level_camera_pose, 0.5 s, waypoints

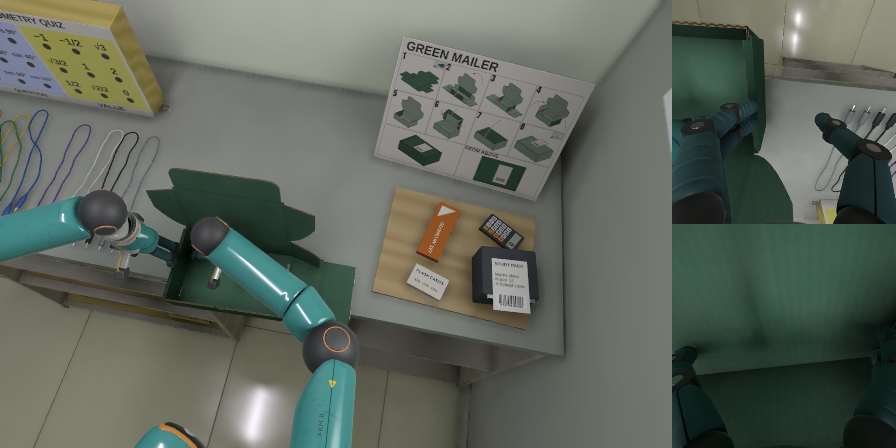R -204 1014 370, 2 99 16, -98 -2 22, 126, tips 0 -98 129, 12 97 132, -12 98 132. L -358 915 346, 0 100 7, -99 -1 14, 64, tips 0 44 145, 12 -37 147, -12 -39 147. Base. Camera 1855, 2 91 42, 100 -3 0
R449753343502599516402498522126t500500500i500500500m500500500 L410729337500600507401499514064t500500500i500500500m500500500 B500500500

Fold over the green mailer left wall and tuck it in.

R448756342501599516402497522126t500504504i500510492 L409734337500600506401499514069i500495500m500496500
